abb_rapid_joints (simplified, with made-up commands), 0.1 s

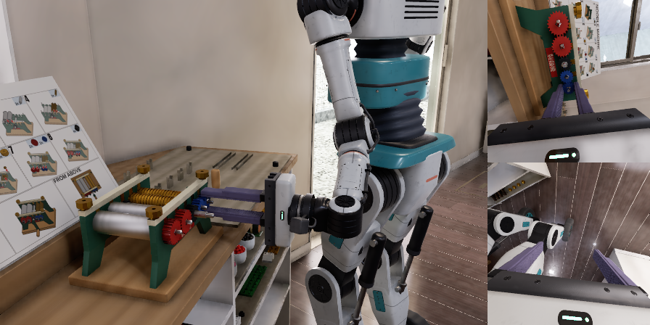R joints 55 57 -124 104 -111 40 -129, 164 -278 616, -30 14 -94, 4 -99 -16, 128. L joints -18 -4 116 74 108 -91 -11, 14 615 845, 87 50 0, -1 0 100, 27. Torso joints 387. Base. Camera -638 1102 1175, 71 -63 -30, -67 -74 -2
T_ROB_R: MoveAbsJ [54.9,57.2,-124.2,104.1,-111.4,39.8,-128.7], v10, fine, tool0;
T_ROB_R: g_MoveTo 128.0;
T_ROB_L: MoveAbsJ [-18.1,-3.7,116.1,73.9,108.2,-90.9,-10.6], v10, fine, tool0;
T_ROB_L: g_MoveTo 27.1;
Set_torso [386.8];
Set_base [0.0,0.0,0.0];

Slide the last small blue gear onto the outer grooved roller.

T_ROB_L: MoveAbsJ [-18.0,-3.7,116.0,74.1,108.1,-90.8,-10.4], v20, fine, tool0;
T_ROB_L: g_MoveTo 42.1;
